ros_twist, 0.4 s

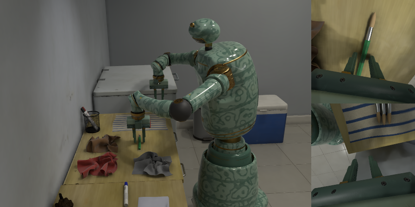R 390 -208 831, 0 -1 -100, 100 -1 0, 30. L 515 227 768, -1 -1 -100, -100 1 1, 32. Base. Camera 491 1752 1482, -4 -94 -33, -100 5 -3

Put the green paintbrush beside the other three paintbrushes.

right_twist: {linear: {x: 0.000, y: 0.000, z: 0.000}, angular: {x: 0.00, y: 0.00, z: 0.00}}
right_gripper: {position: 0.030}
left_twist: {linear: {x: -0.001, y: -0.001, z: -0.003}, angular: {x: 0.00, y: 0.00, z: 0.00}}
left_gripper: {position: 0.028}
cmd_vel: {linear: {x: 0.000, y: 0.000}, angular: {z: 0.000}}
